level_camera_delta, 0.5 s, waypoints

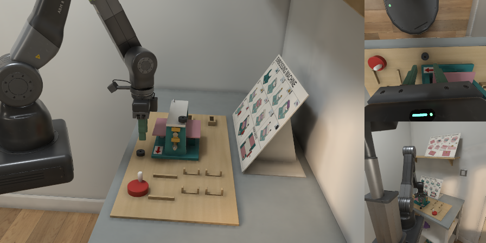R -105 507 960, 1 100 0, 0 0 100, 42. Base. Camera 600, 1 44 90, 100 -3 0

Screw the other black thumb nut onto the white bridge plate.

R490546500500487500500 B500500500
